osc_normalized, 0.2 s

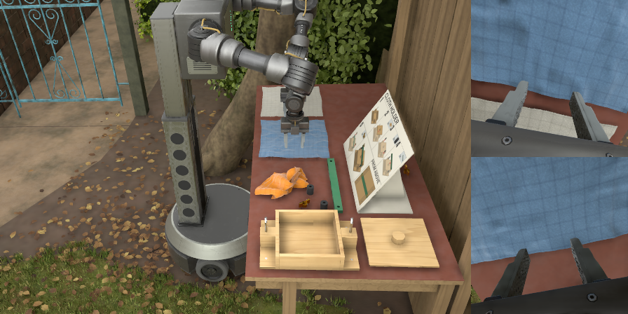R 403 -223 856, 0 0 -100, 100 3 0, 55. L 397 20 856, 0 0 -100, -100 -3 0, 56. Base. Camera 373 -1808 1968, -11 80 -59, 99 10 -5

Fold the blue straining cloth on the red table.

[0.001, 0.000, -0.102, 0.000, 0.000, 0.000, 0.01, -0.002, -0.009, -0.103, 0.000, 0.000, 0.000, -0.01, 0.000, 0.000, 0.000]
